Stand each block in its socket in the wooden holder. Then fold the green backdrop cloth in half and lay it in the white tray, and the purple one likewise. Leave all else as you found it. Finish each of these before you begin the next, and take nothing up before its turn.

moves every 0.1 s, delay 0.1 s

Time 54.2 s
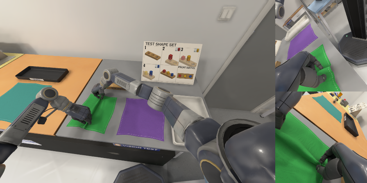C548 R436644362501600499401501514000t516541623i517554624m506545563r490543556l478542551e526591319 L425643316499600500401499513002t515460624i515431626m506456574r490460566l479461560e386596249

Lt500495500i500506500
Li500507500
hold
Lt500497500i501508500
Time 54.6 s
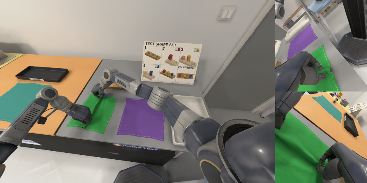C548 R436644362501600499401501514000t516541623i517554624m506545563r490543556l478542551e526591319 L425643316499600500401499513000t515456625i515437626m506456574r490460566l479461560e386596249

Li501508499
Li501509499
Li502509498
Lt500489496i502514495m500500499r500500499l500500499
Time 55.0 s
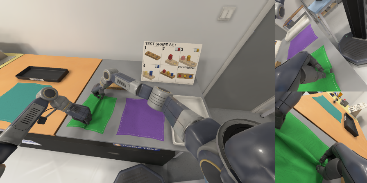C548 R436644362501600499401501514000t516541623i517554624m506545563r490543556l478542551e526591319 L425643316499600500401499513000t515456625i515441627m506456574r490460566l479461560e386596249

Lt502480493i504521492m500500497r500500497l500500497
Lt502474489i505527488l501500497
Lm500500497r500500497
Lm500500497r500500497l501499498
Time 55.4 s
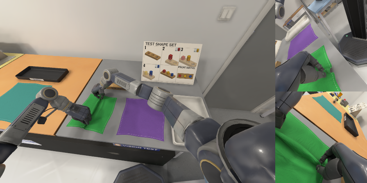C548 R436644362501600499401501514000t516541623i517554624m506545563r490543556l478542551e526591319 L425643316499600500401499513000t517455625i517441627m506456572r490460564l478461557e386596249

Lm500500497l501500498
Lm500500497r500500497l500500498
R501497499 L501498500m500500497r500500497l500500498
R501493499 L501495500m500500497l500500498
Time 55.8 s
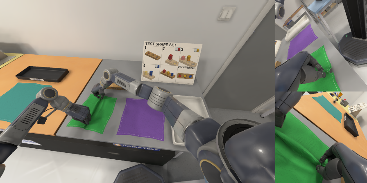C548 R436644362501600499401501514000t516541623i517554624m506545563r490543556l478542551e526591319 L425643316499600500401499513000t515454625i516441627m506456568r490460560l479460555e386596249

R502489499 L501490499m500500497r500499497l500499498
R502485499 L502485499m500500497l500499498
R501484499 L502485499m500500497
R501486499 L501487499r499499499l500499499e497491504
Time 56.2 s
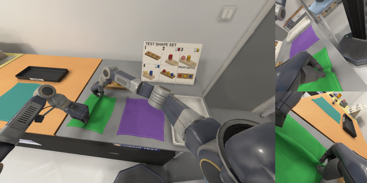C548 R436639362501600499401501514000t516541623i517554624m506545563r490543556l478542551e527590320 L425638316499600500401499513000t515454625i516441627m506455565r490459557l479459552e386594249

R501491499 L501491499l500499499
L501496499r499499499
Lm500500499r500499499
hold
R502499499
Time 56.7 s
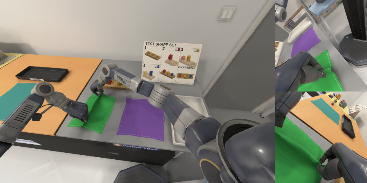C548 R436636362501600499401501514000t516541623i517554624m506545563r490543556l478542551e527588320 L425636316499600500401499513000t515454625i516441627m506455564r490458556l478458551e385592249

R502490499501500500500 L501490499r500499500
R501476499502499500500 L501476499
R503461499503499500500 L504462499501499500500
R506450498503499500500 L509452498e494480507
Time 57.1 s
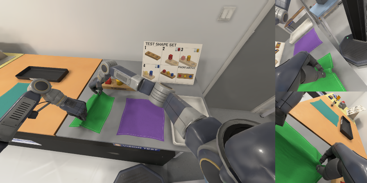C548 R436629362501600501401501513000t516541623i517554624m506545563r490543556l478542551e527587321 L425629316499600500401499513000t515454625i516441627m506455563r490457556l478458551e384590249

R518452496504499500500e518483510 L521452497501499500500e495479510
R534461495504499499500e533491509 L535460495501499500500
R547474494504498499500e541500506 L547473494501499500500
R552485493503498500500e545509501 L554485494501499500500
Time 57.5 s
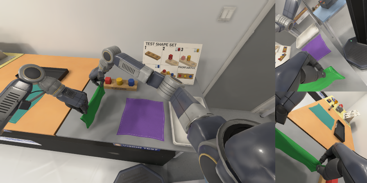C548 R446610361502600508401501511000t516541623i517554624m506545563r490543556l478542551e536581326 L436610314499600502401499512000t515454625i516441627m506455563r490457556l478458551e383583253

R554492493502499500500e545512497 L556491493501498500500
R553493493502499499500e544510494 L556493492
R553494492503499499500e543509491 L556493492502499499500
R554495492503499499500 L556494493
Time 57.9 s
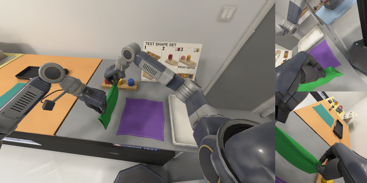C548 R469606359502599513400501510000t516541623i517554624m506545563r490543556l478542551e556585325 L460606312499600503400498510000t515454625i516441627m506455563r490457556l478458551e386581262

R555496493503499499500 L556495492501499500500
R556498493503498500500 L556498492501499500500e523493529
R556502493503498500500 L556501493502498499500
R556504493504498499500 L555503493
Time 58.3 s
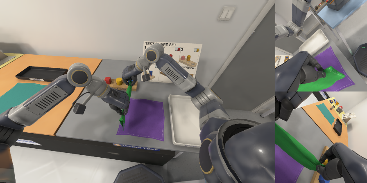C548 R493605356502598519400500508000t516541623i517554624m506545563r490543556l478542551e575590317 L485605309499600505400498508000t515454625i516441627m506455563r490457556l478458551e395578275

R554507492504498499500e535514469 L555506493502499499500
R552509493504499499500 L554509493502498499500
R547508494504499499500 L550509493502498500500e534496521
R540507494503499499500 L543507494502499499500e532495517
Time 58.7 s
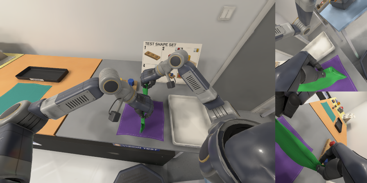C548 R517608354502597525400501506000t516541623i517554624m506545563r490543556l478542551e590597303 L509608306499600507400499506000t515454625i516441627m506455563r490457556l478458551e410577287

R531506495503499499500 L533506496502499499500
R522504496502499500500 L523504497
R512502498501499500500 L513502497
R504500499 L504501499
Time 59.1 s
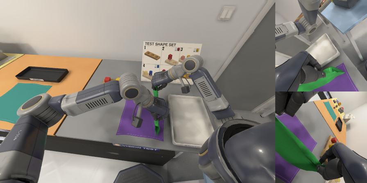C548 R529610353502596529400500504000t516541623i517554624m506545563r490543556l478542551e596602293 L523610305499600509400499504000t515454625i516441627m506455563r490457556l478458551e422575293

hold
hold
hold
hold
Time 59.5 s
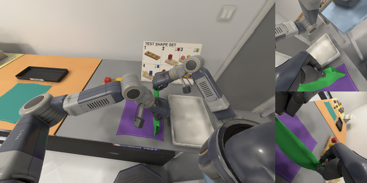C548 R530611353502596529400501504000t516541623i517554624m506545563r490543556l478542551e597603292 L524611305499600509400499504000t515454625i516441627m506455563r490457556l478458551e423575293

hold
R498500498 L498499498
hold
hold
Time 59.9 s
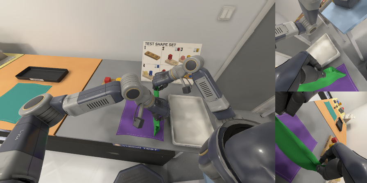C548 R529611352502596529400501504000t516541623i517554624m506545563r490543556l478542551e596603292 L523610305499600509400499504000t515454625i516441627m506455563r490457556l478458551e423576293

hold
hold
hold
hold
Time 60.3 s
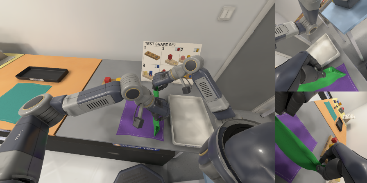C548 R529611352502596529400501504000t516541623i517554624m506545563r490543556l478542551e596603292 L523610305499600509400499504000t515454625i516441627m506455563r490457556l478458551e423576293

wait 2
R507506498 L507507497
R516514497 L517515496
R526519495 L527519496
R534519494e506511474 L533519495e529504506
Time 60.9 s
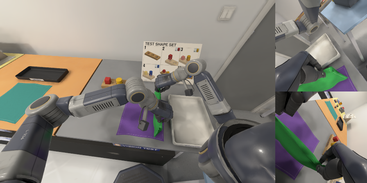C548 R535615352502596529400501504000t516541623i517554624m506545563r490543556l478542551e597605288 L529615305499600509400499504000t515454625i516441627m506455563r490457556l478458551e426577294

R538514494e508506475 L537515494e534500506
R540509495 L540509494e537499505
R540505494 L541505494e539498503
R541503494 L541503494
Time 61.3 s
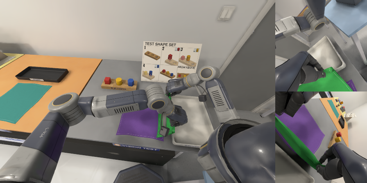C548 R551621350502596529400501504000t516541623i517554624m506545563r490543556l478542551e600609277 L545621303499600509400498505000t515454625i516441627m506455563r490457556l478458551e441578297

R541504494 L541504494
R541506494 L541506494
R540509495 L540509494
R539512495 L538513494e538500491
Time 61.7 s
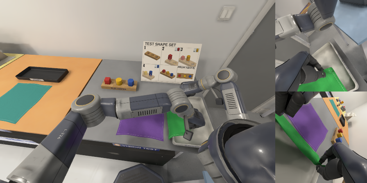C548 R570624348502596529400500504000t516541623i517554624m506545563r490543556l478542551e602609270 L564624301499600509400498504000t515454625i516441627m506455563r490457556l478458551e459577296

R536518495e504499488 L535518494
R532522495 L532522495
R524523496 L524525496
R516522497 L516525497
